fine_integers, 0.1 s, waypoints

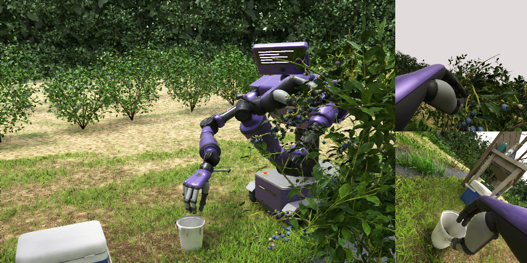R 926 115 222, 18 11 -98, 84 50 21, 60, tips 26 39 218, 42 125 220, 11 125 219, -17 70 115, -37 68 104. L 683 827 954, -28 95 -16, 69 8 -72, 0, tips 25 -68 217, 36 -97 220, 7 -91 217, -22 -90 213, -48 -93 192. Camera 1690 1981 1123, -38 -90 -20, -92 39 -2
92598,11550,22185,14878,26353,2813,6024,2642,3869,21767,4151,12491,21969,1133,12534,21905,-1715,7025,11537,-3750,6836,10409,68337,82711,95382,-15171,-8671,-3420,0,2503,-6776,21713,3646,-9699,22016,727,-9090,21737,-2177,-8986,21305,-4819,-9346,19153

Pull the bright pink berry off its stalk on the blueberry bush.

92620,11552,22235,14878,26354,2816,5990,2649,3838,21733,4150,12508,21973,1137,12550,21911,-1746,7068,11582,-3700,6827,10443,68343,82727,95383,-15119,-8577,-3427,0,2828,-7975,21340,3566,-8696,21689,726,-9094,21703,-2177,-9000,21304,-4812,-9322,19152
